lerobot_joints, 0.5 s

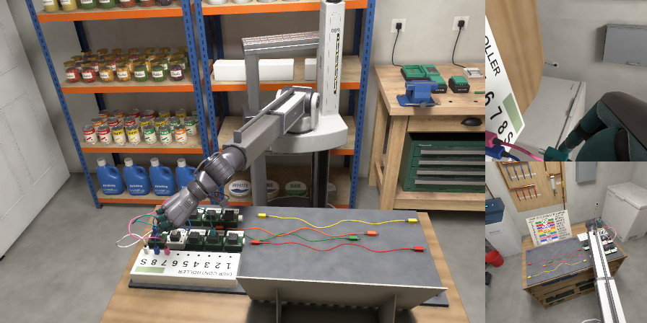R joints 28 99 305 -44 -54 -14, 786 -543 166, -28 -75 -60, 94 -35 0, 0, tips 18 40 122, 16 62 122, 7 33 70, -8 29 64, -17 31 56. Torso joints 555. Base. Camera 1678 -334 925, -84 4 -54, 9 99 -7
{"j1.pos": 27.9, "j2.pos": 99.1, "j3.pos": 305.1, "j4.pos": -43.6, "j5.pos": -53.6, "j6.pos": -14.4, "grip.pos": 0, "thumb_x.pos": 17.8, "thumb_y.pos": 39.8, "thumb_z.pos": 122.0, "index_x.pos": 15.8, "index_y.pos": 61.5, "index_z.pos": 122.1, "middle_x.pos": 6.6, "middle_y.pos": 32.6, "middle_z.pos": 69.8, "ring_x.pos": -7.5, "ring_y.pos": 28.9, "ring_z.pos": 63.9, "little_x.pos": -16.7, "little_y.pos": 31.0, "little_z.pos": 56.1, "t1.pos": 555.3, "forward.pos": 0.0, "left.pos": 0.0, "turn_left.pos": 0.0}

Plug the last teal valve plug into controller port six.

{"j1.pos": 25.4, "j2.pos": 94.0, "j3.pos": 285.1, "j4.pos": -47.8, "j5.pos": -51.7, "j6.pos": -7.8, "grip.pos": 0, "thumb_x.pos": 19.5, "thumb_y.pos": 63.1, "thumb_z.pos": 110.1, "index_x.pos": 20.8, "index_y.pos": 36.1, "index_z.pos": 112.1, "middle_x.pos": 6.5, "middle_y.pos": 32.5, "middle_z.pos": 70.2, "ring_x.pos": -7.9, "ring_y.pos": 29.3, "ring_z.pos": 63.1, "little_x.pos": -16.6, "little_y.pos": 31.0, "little_z.pos": 56.5, "t1.pos": 555.3, "forward.pos": 0.0, "left.pos": 0.1, "turn_left.pos": 0.0}
